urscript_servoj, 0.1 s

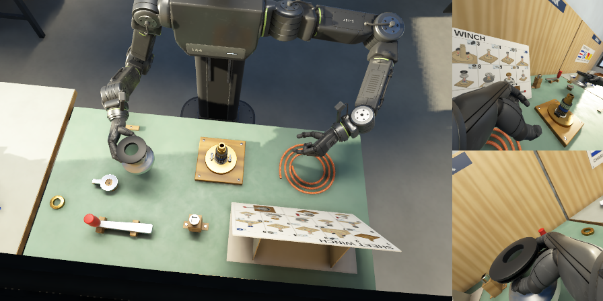R joints -12 18 14 133 42 -48 65, 478 -223 942, 56 78 -28, 82 -58 0, 53, tips 12 6 105, 16 72 106, 3 72 105, -11 70 102, -23 77 91. L joints 101 96 -117 112 149 -44 -16, 398 292 950, -21 -79 -57, -97 26 0, 25, tips 13 -13 105, 13 -65 106, 6 -37 62, -8 -34 55, -18 -33 50. Torso joints 672. Camera 840 64 1819, -41 0 -91, -9 100 4
servoj([-0.2018, 0.3105, 0.2370, 2.3280, 0.7251, -0.8358, 1.1406]) # right
rq_move(88) # right
set_thumb([0.012, 0.006, 0.105]) # right
set_index([0.016, 0.072, 0.106]) # right
set_middle([0.003, 0.072, 0.105]) # right
set_ring([-0.011, 0.070, 0.102]) # right
set_little([-0.023, 0.077, 0.091]) # right
servoj([1.7643, 1.6833, -2.0462, 1.9605, 2.5942, -0.7636, -0.2774]) # left
rq_move(175) # left
set_thumb([0.013, -0.013, 0.105]) # left
set_index([0.013, -0.065, 0.106]) # left
set_middle([0.006, -0.037, 0.062]) # left
set_ring([-0.008, -0.034, 0.055]) # left
set_little([-0.018, -0.033, 0.050]) # left
set_torso([0.672])

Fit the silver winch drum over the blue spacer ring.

servoj([-0.0611, 0.3406, 0.1155, 2.3223, 0.7588, -0.9218, 1.1587]) # right
rq_move(134) # right
set_thumb([0.016, 0.043, 0.096]) # right
set_index([0.017, 0.054, 0.103]) # right
set_middle([0.004, 0.061, 0.103]) # right
set_ring([-0.011, 0.066, 0.102]) # right
set_little([-0.024, 0.075, 0.091]) # right
servoj([1.7646, 1.6849, -2.0458, 1.9611, 2.5943, -0.7648, -0.2778]) # left
rq_move(174) # left
set_index([0.013, -0.066, 0.106]) # left
set_middle([0.006, -0.037, 0.061]) # left
set_ring([-0.008, -0.033, 0.055]) # left
